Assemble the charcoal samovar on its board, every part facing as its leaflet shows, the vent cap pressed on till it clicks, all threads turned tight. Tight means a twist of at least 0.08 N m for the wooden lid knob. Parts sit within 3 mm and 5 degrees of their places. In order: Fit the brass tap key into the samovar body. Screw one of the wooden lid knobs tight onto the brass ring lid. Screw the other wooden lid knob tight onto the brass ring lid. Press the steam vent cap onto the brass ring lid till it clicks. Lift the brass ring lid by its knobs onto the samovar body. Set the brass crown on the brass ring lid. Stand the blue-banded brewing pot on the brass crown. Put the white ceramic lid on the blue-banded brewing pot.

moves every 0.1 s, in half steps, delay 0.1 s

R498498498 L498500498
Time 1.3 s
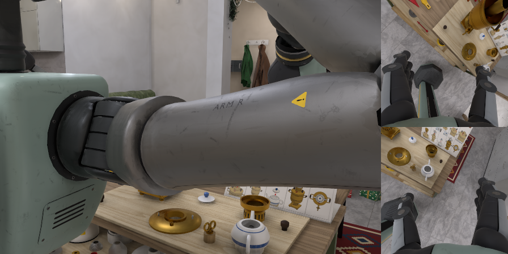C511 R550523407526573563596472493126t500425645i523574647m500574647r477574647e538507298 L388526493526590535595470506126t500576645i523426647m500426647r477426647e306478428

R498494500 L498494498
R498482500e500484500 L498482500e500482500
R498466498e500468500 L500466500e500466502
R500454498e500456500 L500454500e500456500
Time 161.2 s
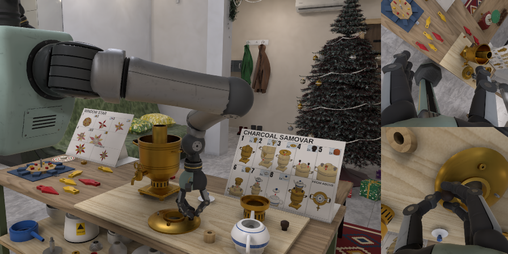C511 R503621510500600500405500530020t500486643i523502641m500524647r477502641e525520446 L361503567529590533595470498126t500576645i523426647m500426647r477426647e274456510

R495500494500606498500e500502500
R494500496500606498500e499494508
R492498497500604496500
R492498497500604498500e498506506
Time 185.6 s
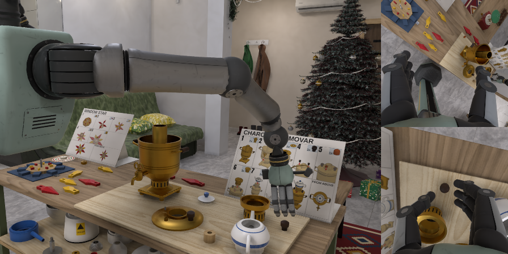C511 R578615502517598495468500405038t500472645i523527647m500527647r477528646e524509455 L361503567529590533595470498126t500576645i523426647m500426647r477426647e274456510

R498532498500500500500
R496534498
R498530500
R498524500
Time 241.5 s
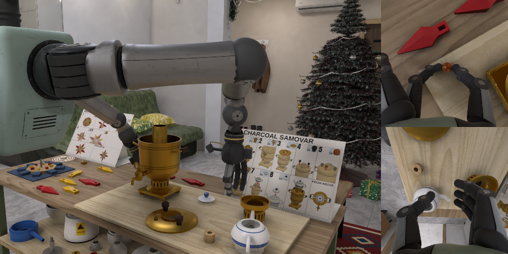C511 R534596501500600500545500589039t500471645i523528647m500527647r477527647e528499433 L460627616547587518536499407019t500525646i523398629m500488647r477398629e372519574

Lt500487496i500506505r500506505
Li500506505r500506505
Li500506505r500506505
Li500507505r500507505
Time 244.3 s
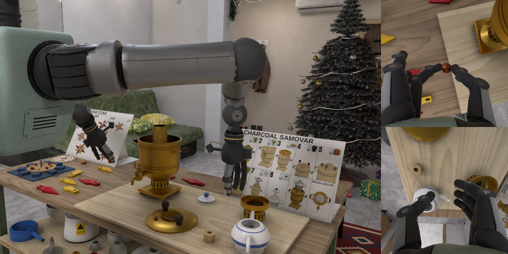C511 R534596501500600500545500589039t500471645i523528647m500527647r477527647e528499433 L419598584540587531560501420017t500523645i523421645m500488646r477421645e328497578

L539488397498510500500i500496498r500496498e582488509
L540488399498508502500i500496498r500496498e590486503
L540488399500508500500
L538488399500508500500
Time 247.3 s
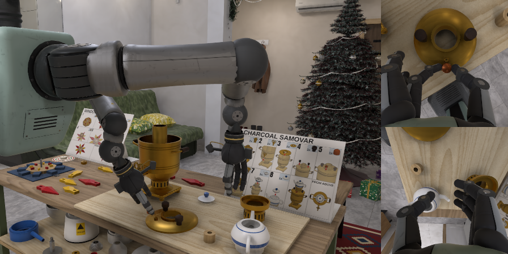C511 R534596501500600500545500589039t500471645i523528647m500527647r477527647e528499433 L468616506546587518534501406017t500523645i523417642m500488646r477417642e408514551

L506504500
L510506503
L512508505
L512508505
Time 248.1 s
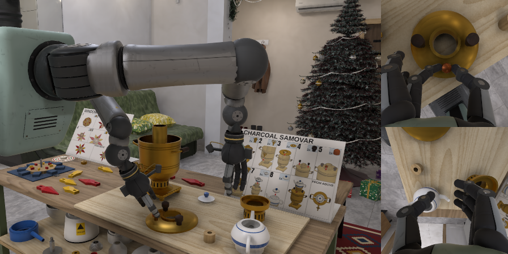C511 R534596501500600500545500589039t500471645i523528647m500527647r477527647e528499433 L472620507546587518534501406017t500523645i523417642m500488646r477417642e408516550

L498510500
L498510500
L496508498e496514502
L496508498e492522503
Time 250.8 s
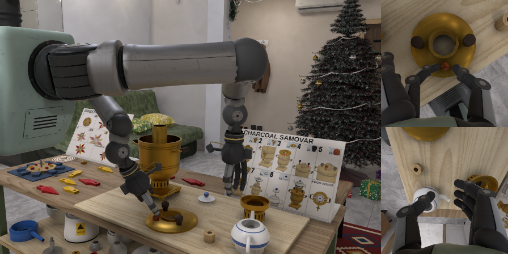C511 R534596501500600500545500589039t500471645i523528647m500527647r477527647e528499433 L472618506546587517533501406021t500524645i523399630m500485646r477399630e406518552

Lt500496500m500505500
Lt500496500
Lt500496500m500505500
Lt500496500m500505500
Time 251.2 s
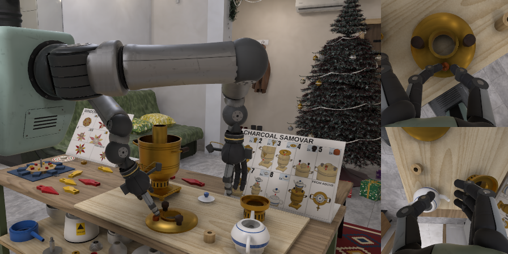C511 R534596501500600500545500589039t500471645i523528647m500527647r477527647e528499433 L473618506546587517533501406012t500520645i523397629m500490646r477397629e406518552

Lt500496500m500505500
Lt500496500m500505500
L498500500t500496500
L498502500t500496500
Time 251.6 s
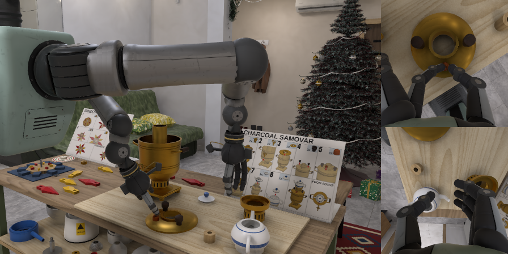C511 R534596501500600500545500589039t500471645i523528647m500527647r477527647e528499433 L473618506546587517533501406002t500515645i523397629m500495647r477397629e406518552

L498506500t500496500
L498510500t500496500
L496512498t500496500
L496514498t500496500
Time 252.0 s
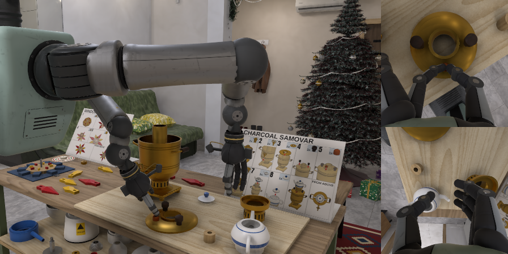C511 R534596501500600500545500589039t500471645i523528647m500527647r477527647e528499433 L473619506547587518533501406000t500512645i523397629m500496646r477397629e406519551

L496520496t500495500m500499501
L496524496t500495500m500498501
L496528496t500495498i500501501m500507498r500501501
L496530498i500503503m500507498r500503503
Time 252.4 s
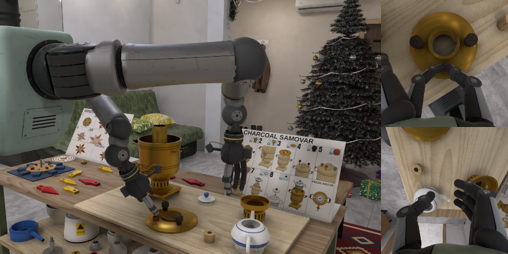C511 R534596501500600500545500589039t500471645i523528647m500527647r477527647e528499433 L473620506548586518533501406000t500509645i523397629m500494645r477397629e406520551

L494532500i500505504r500505504
hold
L494532498
Li500502501r500502501
hold
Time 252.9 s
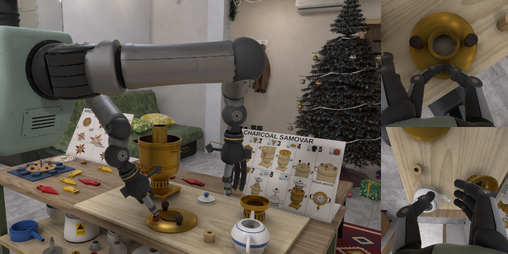C511 R534596501500600500545500589039t500471645i523528647m500527647r477527647e528499433 L473620506548586518533501406000t500510644i523404634m500495644r477404634e406520551

L494530498
L494520498i500501501r500501501
L494508498
L494498498
L496488496i500501501r500501501
L496488496t500500499i500499500m500501499r500499500
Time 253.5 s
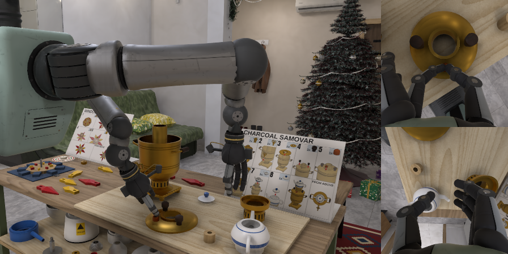C511 R535596501500600500545500589039t500471645i523528647m500527647r477527647e528499433 L473619507547587518533501406000t500510645i523404635m500496645r477404635e406520551

Lt500509500i500495497m500490501r500495497
Lt500514500i500494495m500482501r500494495
Lt500513500i500495496m500483501r500495496
hold
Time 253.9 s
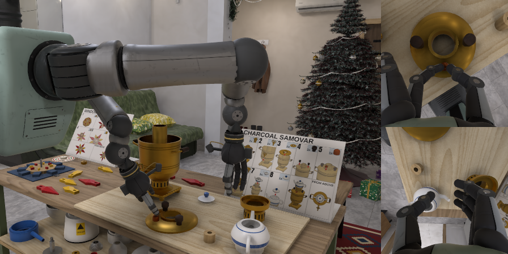C511 R534596501500600500545500589039t500471645i523528647m500527647r477527647e528499432 L473618506546587517533501406009t500516645i523401632m500488646r477401632e407519551

Lt500505500
hold
hold
hold
L498500500
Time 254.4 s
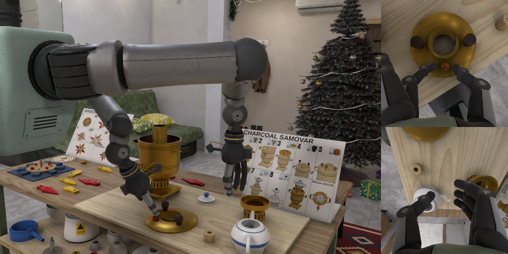C511 R534596501500600500545500589039t500471645i523528647m500527647r477527647e528499433 L473618506546587517533501406030t500525645i523398629m500477646r477398629e406519551

L498508500
L496518500
L496522498
L498520498t500499500m500501500
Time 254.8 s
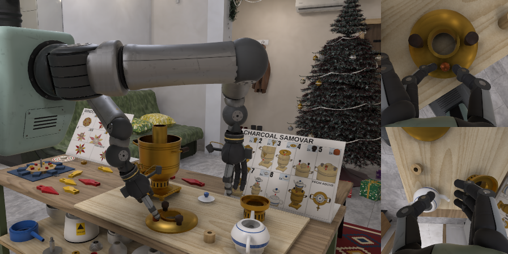C511 R534596501500600500545500589039t500471645i523528647m500527647r477527647e528499433 L472622506546587517533501406030t500525645i523397629m500477646r477398629e406521551

L498510500t500496500m500505500
hold
Lt500496500m500505500
Lt500496500m500505500
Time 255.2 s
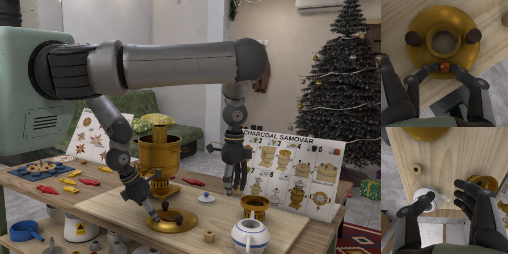C511 R534596501500600500545500589039t500471645i523528647m500527647r477527647e528499433 L473623506546587517533501406022t500521645i523397629m500482646r477398629e406522551

Lt500496500m500505500
L498500500t500501500m500505500
Lt500498500m500503499
Lt500494498i500502502m500509496r500502502
L498496498t500489496i500506505m500514493r500506505
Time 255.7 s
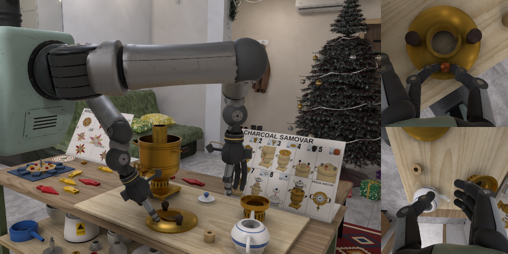C511 R534596501500600500545500589039t500471645i523528647m500527647r477527647e528499433 L472623506546587517533501406017t500520645i523398629m500485647r477398629e406522551

L498492498t500489496m500515494
L498490500t500489496i500506505m500515494r500506505
L498488500i500506505r500506505
Li500506505r500506505
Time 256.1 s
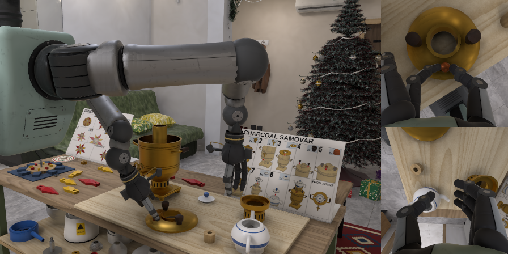C511 R534596501500600500545500589039t500471645i523528647m500527647r477527647e528499433 L473622506546587517533501406015t500519644i523404635m500486646r477404635e406521551

Li500506505r500506505
L496496500
hold
hold
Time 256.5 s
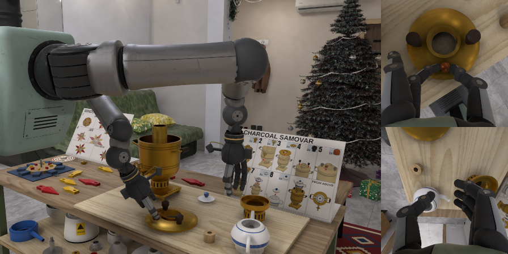C511 R534596501500600500545500589039t500471645i523528647m500527647r477527647e528499433 L473621506546587517533501406015t500519644i523411640m500486646r477411640e406521551

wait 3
L496500498
L496504498
L498504498
L498504500t500492497i500499499m500511496r500499499
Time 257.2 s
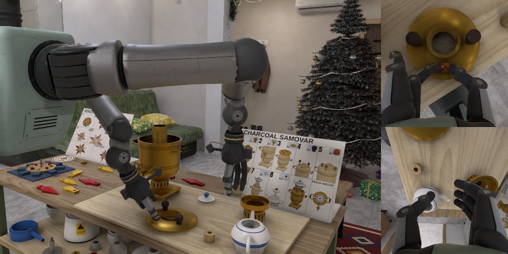C511 R534596501500600500545500589039t500471645i523528647m500527647r477527647e528499433 L473622506546587517533501406015t500519644i523412641m500486646r477412641e407521551

Lt500497499i500499500m500504499r500499500
Lt500501500m500499500
Li500499499r500499499
Lt500501500
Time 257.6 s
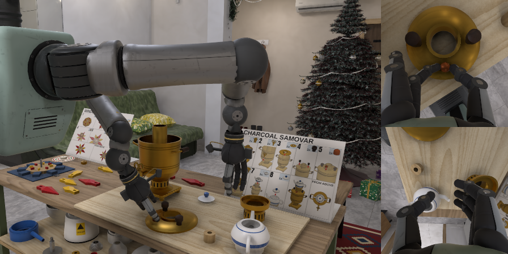C511 R534596501500600500545500589039t500471645i523528647m500527647r477527647e528499433 L473623506546587517533501406018t500520645i523413641m500484647r477413641e406521551

L498494500t500501500i500501501m500499500r500501501
L498486500t500503500i500502502m500497500r500502502
L496472500t500507500i500495497m500492500r500495497
L496460500t500505500i500491494r500491494
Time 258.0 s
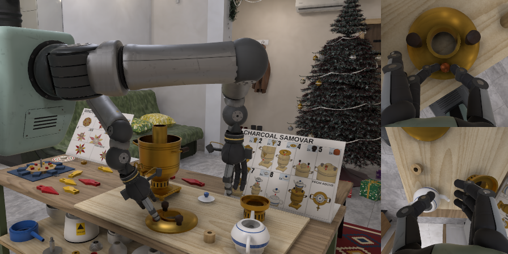C511 R534596501500600500545500589039t500471645i523528647m500527647r477527647e528499433 L473621506546587517533501406022t500522645i523413642m500482646r477413642e406520551

L498454498i500489492r500489492
L498454498i500492493r500492493
L498458500i500493494r500493494
L498470502i500493494r500493494
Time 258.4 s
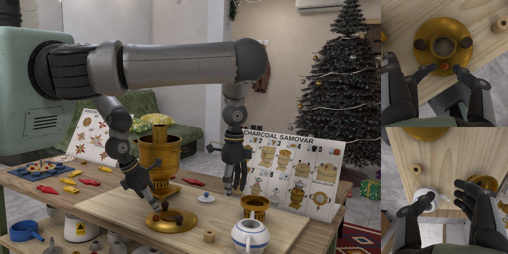C511 R534596501500600500545500589039t500471645i523528647m500527647r477527647e528499433 L473612506546587517533501406032t500526645i523404635m500476646r477404635e406514552

L498484500
Li500496496r500496496
Li500498498r500498498
hold
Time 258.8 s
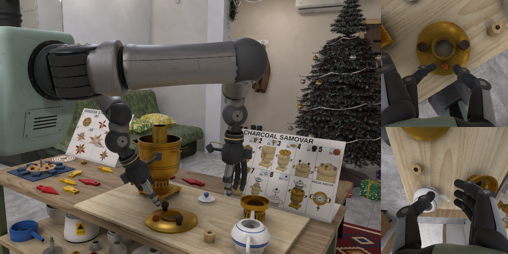C511 R534596501500600500545500589039t500471645i523528647m500527647r477527647e528499433 L473609506546587517533501406032t500526645i523399630m500476646r477399630e406513553

hold
Li500499499r500499499
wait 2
Rt500497501i500504501m500502501r500504501
Rt500486504i500517502m500513503r500517502
Rt500474504i500543500m500530503r500543501
Rt500462501i500565485m500538500r500566485
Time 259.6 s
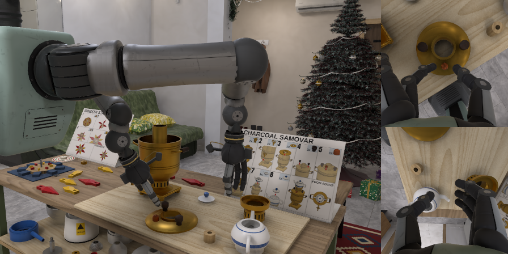C511 R534596501500600500545500589045t500468646i523533648m500531648r477532648e528499433 L473609506546587517533501406032t500526645i523398629m500476646r477398629e406513552

Rt500466497i500555481m500534496r500556481
Rm500520496
Rt500486496i500514490r500514490
Ri500506495
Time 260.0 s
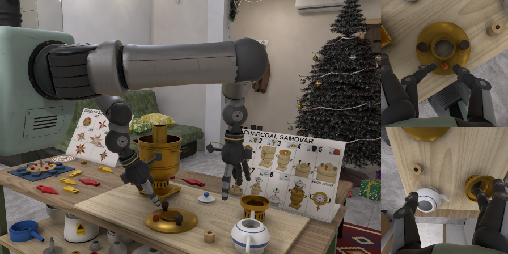C511 R534596501500600500545500589125t500430647i523598633m500572647r477599632e528499433 L473609506546587517533501406032t500526645i523398629m500476646r477398629e406513552

hold
L498498502498494502500t500504500m500496500
L500498504496484504500t500506500m500494500
L503498510493468509500t500505500
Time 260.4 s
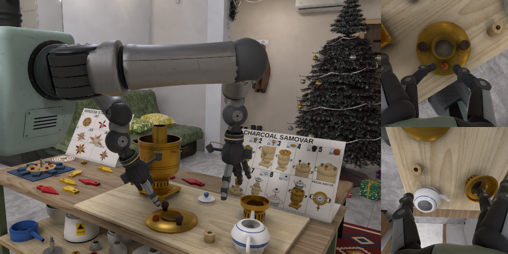C511 R534596501500600500545500589126t500424645i523602629m500573647r477601630e528499433 L473609507545588518536501407036t500528645i523398629m500474646r477398629e407513552

L507498517489450515500
L510500525484434519500e529500466
Rt500501500 L513500531478420520500e531484462
L515498535474414518500e529484464
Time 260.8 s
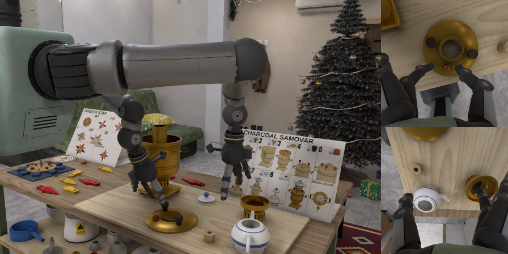C511 R534596501500600500545500589126t500424645i523602629m500573647r477601630e528499433 L475610511525594523571498429043t500531645i523398629m500470646r477398629e413513545

L515498537473412516500e516486477
L511500539469410511500e502502494
L511500539467412505500e489512511
L509502539470418502500e484510519
